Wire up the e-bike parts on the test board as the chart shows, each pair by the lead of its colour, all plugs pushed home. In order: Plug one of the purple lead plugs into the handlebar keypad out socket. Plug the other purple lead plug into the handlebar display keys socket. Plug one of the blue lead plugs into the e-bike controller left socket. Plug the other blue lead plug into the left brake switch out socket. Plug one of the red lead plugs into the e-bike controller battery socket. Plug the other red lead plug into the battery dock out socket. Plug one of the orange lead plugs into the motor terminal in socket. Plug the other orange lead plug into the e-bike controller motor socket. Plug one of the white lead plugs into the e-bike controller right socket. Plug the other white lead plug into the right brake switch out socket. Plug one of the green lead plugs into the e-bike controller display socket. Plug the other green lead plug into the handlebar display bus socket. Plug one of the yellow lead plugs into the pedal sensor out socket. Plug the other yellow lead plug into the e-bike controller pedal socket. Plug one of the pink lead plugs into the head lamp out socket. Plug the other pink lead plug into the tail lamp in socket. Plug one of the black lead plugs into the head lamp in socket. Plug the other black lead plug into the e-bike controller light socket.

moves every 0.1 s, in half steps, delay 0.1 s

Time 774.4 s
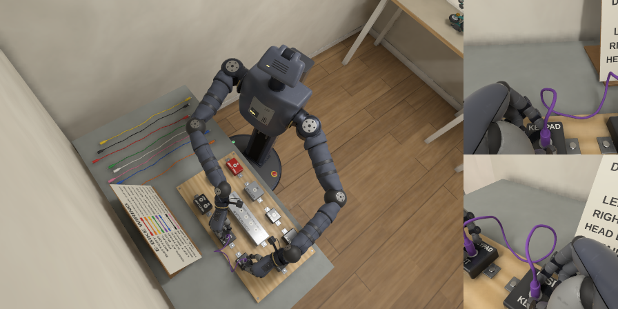C563 R535850325545581463440497420008t515531624i515565626m507542569r491540562l479538557e493804436 L557849298454583532560502580010t515471624i516434625m507457569r490460562l479461558e648804359

R497488503t500499500m500500502l500500502 L502490499r500500502l501500501
R494464506m500500502r500500502 L507470496m499500502r500500502
R487436511504502501500r499500502e482458502 L510446492498502501500
R484414514509506503500m499501502e485436499 L514426491496504499500
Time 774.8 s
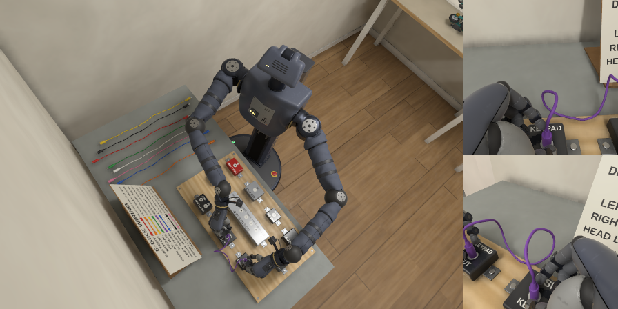C563 R535847326545581463440497420009t515529625i515565626m507542571r491540564l479539559e492802436 L557846297454583532560502580010t515471624i515435625m507456573r490460565l479461559e649804359

R482400515516512505500 L516416491491506497500
R484398516525518506500 L518414490486510496500
R486402522530520507500m500501501 L515418495484512497500
R489404529532518506500m500501501 L512420498482512497500e506466498
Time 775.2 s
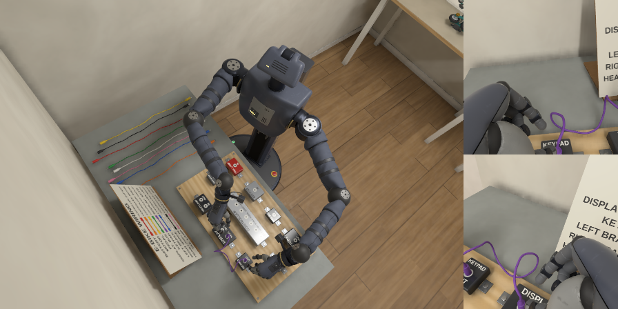C563 R531827329540586469433505426010t515529625i515565626m506542573r490540566l479539559e491788435 L561830295457586529564506577010t515471624i515435625m506457574r490460566l479461559e650798358

R487412538532520506500 L508418506482512496500
R489422548532520506500m500501501 L503416516484512495500
R490436558532520506500e523440501 L499422528484512495500
R492448566532520506500e518436509 L493428536482512497500
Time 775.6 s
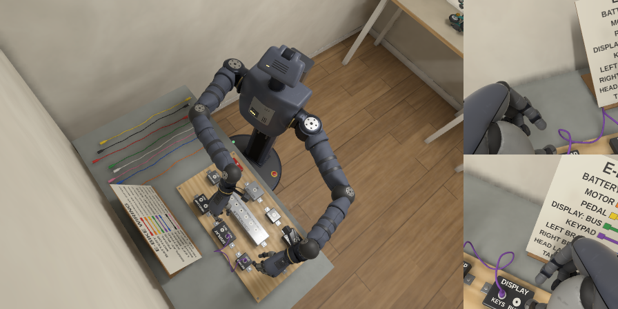C563 R528809338533593484423517439010t515529625i515565626m506543574r490540566l479539559e497773433 L563813296461590521570514570010t515471624i515435625m506457574r490460566l479461559e651792358

R494460571530520509500e515440512 L489438548482512497500
R496468575530520509500e512450511 L484450558484512495500
R497476579532520506500e507452515 L477464563484512495500
R498484583532520506500e503462514 L473480566482512497500
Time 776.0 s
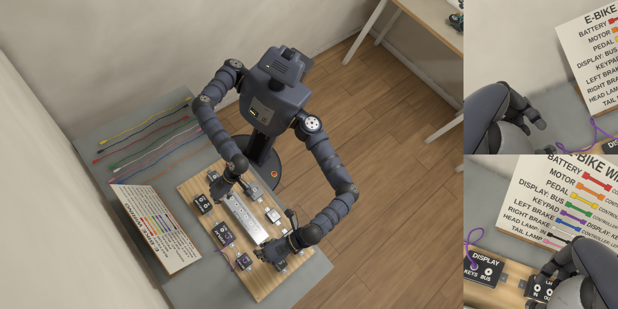C563 R527799353526596501414524455010t515529625i515565626m506543574r490540566l479539559e500761436 L561799305466593512577521561010t515471624i515435625m506457574r490460566l479461559e654788360

R499490578530520507500e503468514 L473492566484512497500
R502494569527516506500e504468513 L477496558486510496500
R501496554522512503500e502476512 L482496546491508497500
R500498538516510503500 L487498532493506498500
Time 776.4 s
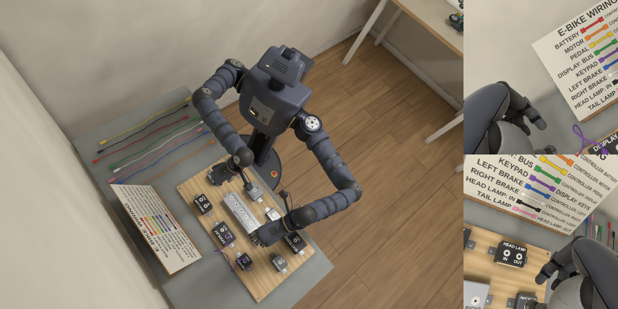C563 R527796370524596517408528473010t515529625i515565626m506544574r490540566l479539559e500753439 L556796318469595503582525552010t515471624i515435625m506457574r490460566l479461559e657787361

R499498522509506501500 L491500518496504499500
R499500509504502501500 L496500508
L499500503
hold
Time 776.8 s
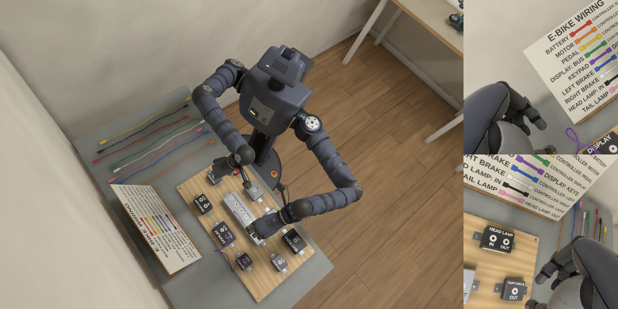C563 R527796376523594523406528480010t515529625i515565626m506544574r490540566l479539559e500751440 L554796323470595500584526548010t515471624i515435625m506457574r490460566l479461559e658787361

hold
B502500495
B508500482
B514500467
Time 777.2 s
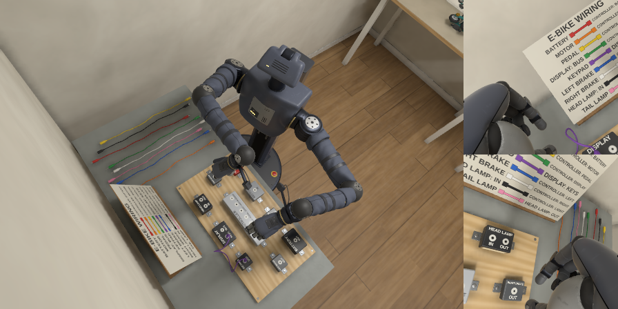C563 R526796376523594523406528480010t515529625i515565626m506543574r490540566l479539559e500751440 L553796323469595501584527548010t515471624i515435625m506457574r490460566l479461559e657787361

R491502499 L491502499 B516499461
B513500468
B505500484
B497500486
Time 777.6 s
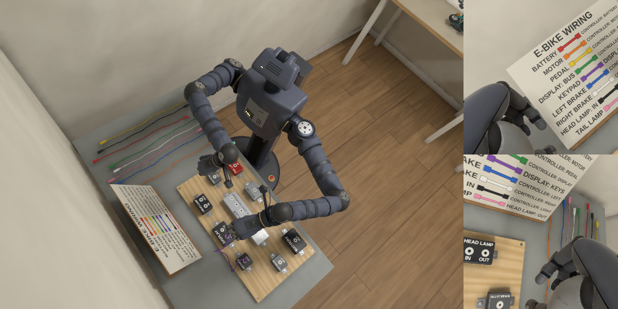C563 R511796378526594521405529489010t515529625i515565626m506544574r490540566l479539559e492751445 L532797322470595504588526539010t515471624i515435625m506457574r490460566l479461559e641787350

B491500473
B487500455
L491500503 B484501442
L489502504 B482501435
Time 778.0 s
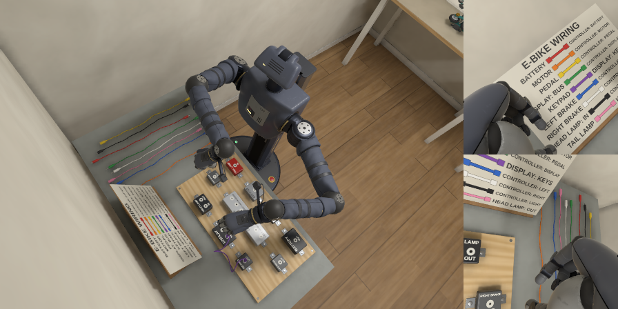C563 R509796384526594520404528495010t515529625i515565626m506544574r490540566l479539559e492751454 L527796327470595506590527534010t515471624i515435625m506457574r490460566l479461559e633787348

B482501436
B484501443
B487501455
B492500471
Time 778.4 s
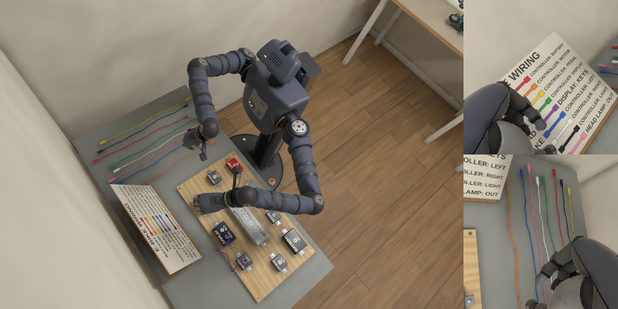C563 R496796407530594513405528514010t515529625i515565626m506544574r490540566l479539559e494751476 L502796348472595511595526515010t515471624i515435625m506457574r490460566l479461559e612787346

L499502496
R501502496 L503500495
hold
hold
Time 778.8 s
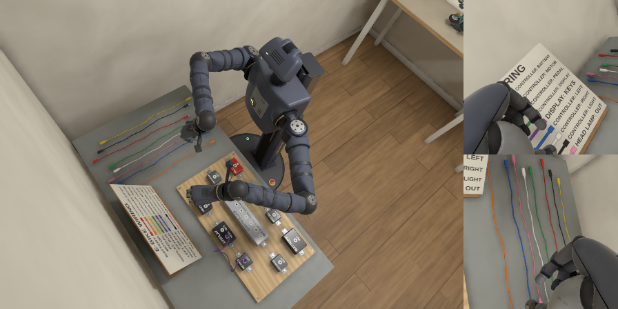C563 R494796413531594512406528519010t515529625i515565626m506544574r490540566l479539559e495751482 L496796354473595513596526510010t515471624i515435625m506457574r490460566l479461559e607787346

hold
hold
hold
hold
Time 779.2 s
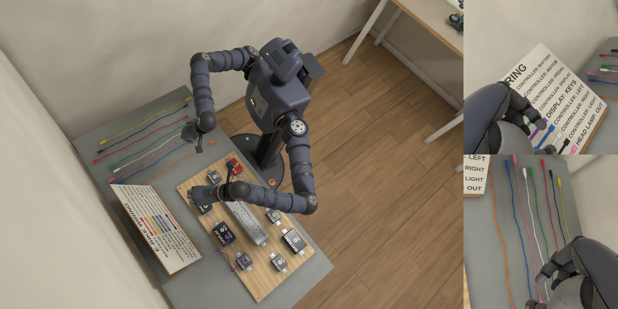C563 R494796413531594512406528519010t515529625i515565626m506544574r490540566l479539559e495751482 L497796353472595513596526510010t515471624i515435625m506457574r490460566l479461559e608787346

hold
hold
R503510516506504498500 L501502508496502501500
R504522530514510497500 L503508514492506501500
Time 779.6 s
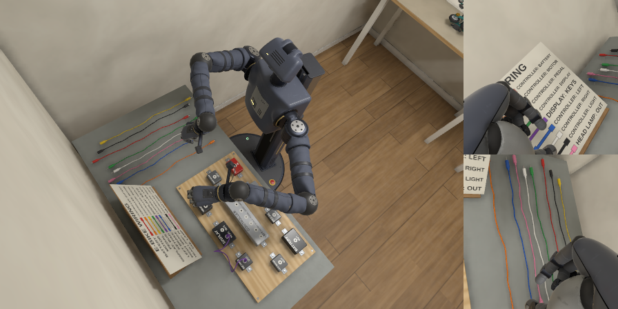C563 R494796412531594512406528519010t515529625i515565626m506544574r490540566l479539559e495751482 L497796353472595513596526510010t515471624i515435625m506457574r490460566l479461559e608787346

R507536546522514497500 L506514519488508502500
R510544556526518496500e490508508 L508516525484510503500
R511550559529520492500e496496508 L507516527484512503500
R510550560529520492500e500492506 L507516527484512503500
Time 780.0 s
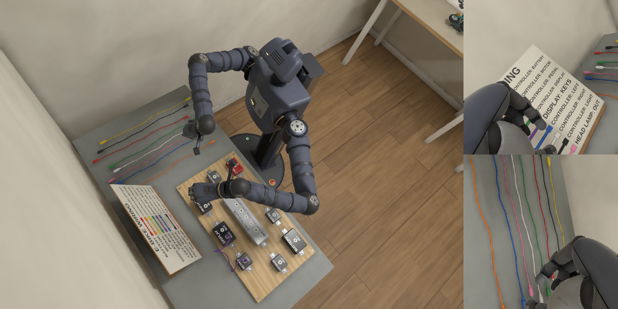C563 R496802420534592520408527530010t515529625i515565626m506544574r490540566l479539559e493754483 L498798356472596508596528504010t515471624i515435625m506457574r490460566l479461559e610788346

R510552560530518494500e501496504 L507516527484512503500
R509552558530518494500e500500500 L507518527484512503500
R510552556530518494500e499506496 L507518527484510503500
R510554556530520494500e496514495 L507518527482510504500
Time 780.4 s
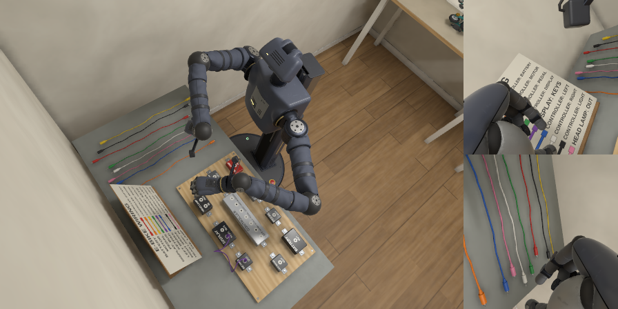C563 R498814435543583535416522550010t515529625i515565626m506544574r490540566l479539559e493753484 L500802362469595497595530491010t515471624i515435625m506457574r490460566l479461559e612788346

R510558556528520495500e494518496 L508518529482512504500
R510558554527518493500e494522494 L507516527484512503500
R511560553529518492500e494528489 L507516527484512503500
R513562551530520494500e494534487 L509518527484512503500
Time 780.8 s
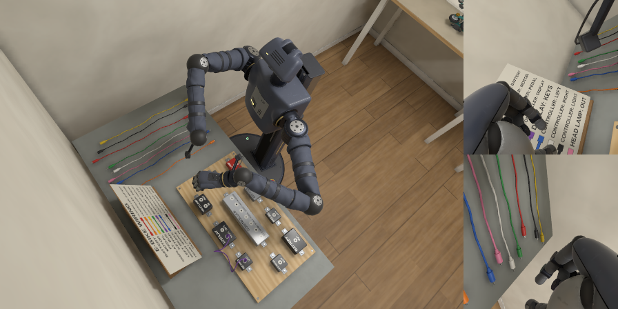C563 R501826447552573544426514565010t515529625i515565626m506544574r490540566l479539559e492756483 L501806367466593488593531479010t515471624i515435625m506457574r490460566l479461559e614789347

R512564549528520495500e491542486 L509518527484512503500
R511568545528518495500e491550486 L507518527484510503500
R511566539522512495500e485556494 L506516525488508502500
R510562530511508496500e478558505 L506514523494506500500
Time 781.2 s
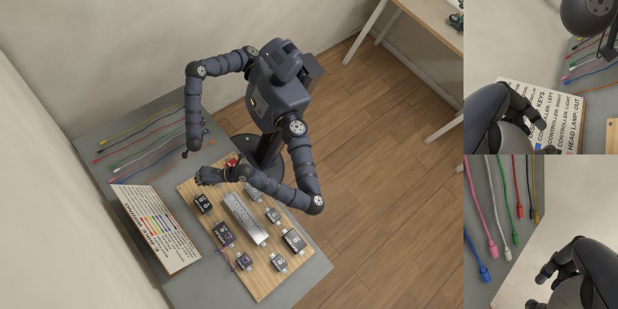C563 R504839458562560550436501577010t515529625i515565626m506544574r490540566l479539559e490765480 L503810373462590480590530468010t515471624i515435625m506457574r490460566l479461559e615790347

R509548520506504498500e480550509 L506510517498502501500
R508534512e486536509 L504506511
R504518505 L502504506500500500500
hold
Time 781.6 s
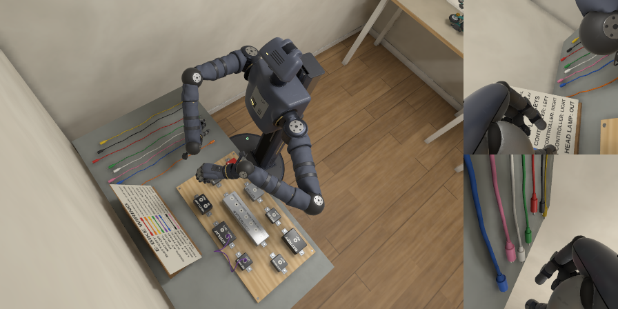C563 R506850463565555552439498579010t515529625i515565626m506544574r490540566l479539559e486775481 L504812376461589478589530465010t515471624i515435625m506457574r490460566l479461559e616790347

hold
hold
R501512497
R503528497498500501500e496530499
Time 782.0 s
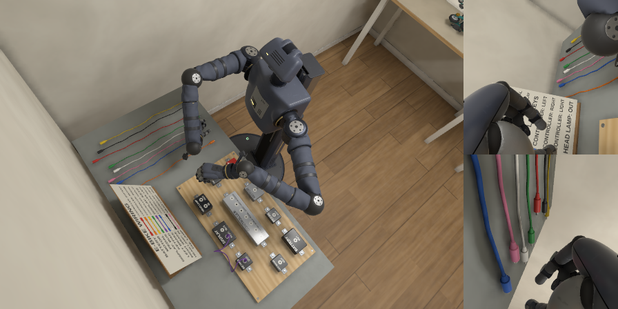C563 R506850463565556552439498579010t515529625i515565626m506544574r490540566l479539559e486776482 L504812377461590478589530465010t515471624i515435625m506457574r490460566l479461559e616790347

R503538497e496538499
R501538497e496538501
R501532497e499532498
R500522500e500518500
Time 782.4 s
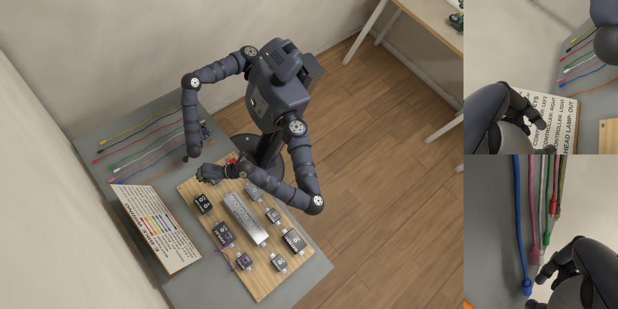C563 R507858462565556551439498579010t515529625i515565626m506544574r490540566l479539559e486783481 L504812377461590478589530465010t515471624i515435625m506457574r490460566l479461559e616790347

R500512500e500510500
hold
hold
Rt501500500
